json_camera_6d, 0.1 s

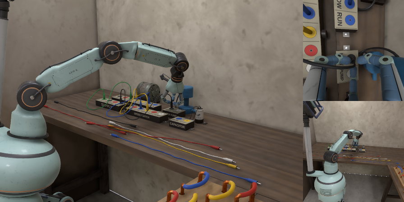R 106 10 1830, -12 78 62, 95 -10 31, 18, tips 0 -16 133, 15 9 133, -15 8 133. Base. Camera 560, -1 -96 -26
{"arm": {"position": [0.106, 0.010, 1.830], "rotation": [-0.301, -0.624, 0.721, 0.946, -0.101, 0.308], "gripper": 0.018, "thumb": [0.000, -0.016, 0.133], "index": [0.015, 0.009, 0.133], "middle": [-0.015, 0.008, 0.133]}, "base": [0.000, 0.000, 0.000]}

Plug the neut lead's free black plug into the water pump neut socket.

{"arm": {"position": [0.106, 0.007, 1.828], "rotation": [-0.312, -0.428, 0.848, 0.949, -0.090, 0.303], "gripper": 0.017, "thumb": [0.000, -0.016, 0.132], "index": [0.015, 0.008, 0.133], "middle": [-0.015, 0.008, 0.133]}, "base": [0.000, 0.000, 0.000]}
